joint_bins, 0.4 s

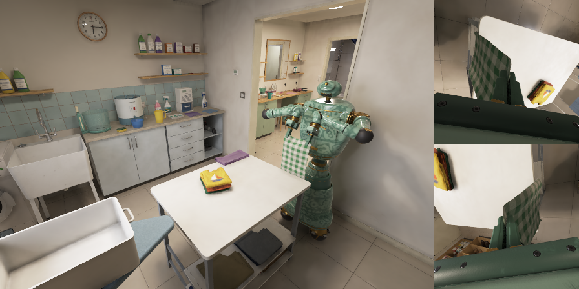R joints 92 27 -72 123 120 -138 51, 445 -81 1084, 44 -1 -90, -90 0 -44, 3. L joints 93 28 -75 124 114 -129 46, 450 81 1075, 44 -1 -90, 90 2 44, 3. Torso joints 329. Base. Camera 1729 707 1637, -56 -73 -40, -79 62 -2

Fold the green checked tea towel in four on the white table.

108 124 138 107 102 129 99 3 110 125 136 106 103 135 99 3 128 128 128 128
